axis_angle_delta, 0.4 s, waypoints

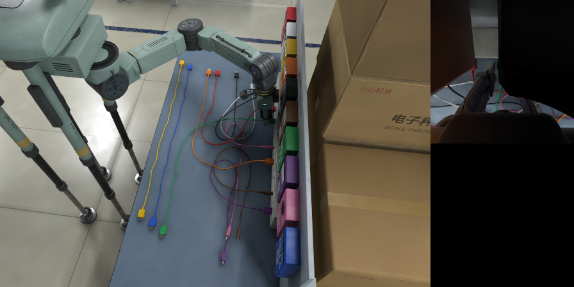R 781 42 64, 16 0 -99, 1 -100 0, 28. Base. Camera 693 -717 975, -8 56 -82, 99 14 0

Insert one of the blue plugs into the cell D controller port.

position: -4.0 0.5 3.7; rotation: -0.02 -0.02 1.00 6.4
base: 0.0 0.0 0.0
